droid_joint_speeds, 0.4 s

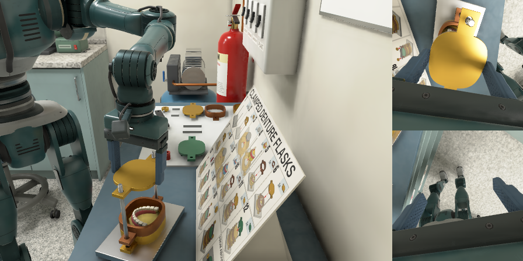R joints 119 47 -94 114 -65 98 -112, 377 -176 1225, 0 0 -100, 0 -100 0, 110. L joints 83 19 -91 65 -91 84 -14, 561 100 1005, -4 -5 -100, -86 -50 6, 87. Torso joints 501. Base. Camera 1038 -150 1347, -69 58 -43, 65 76 0

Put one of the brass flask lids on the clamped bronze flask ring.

[0.00, 0.00, 0.00, 0.00, 0.00, 0.00, 0.00, 0.00, -0.10, -0.01, -0.11, 0.08, -0.19, -0.17, 0.12, 0.29, 0.000, 0.000, 0.000, 0.000]
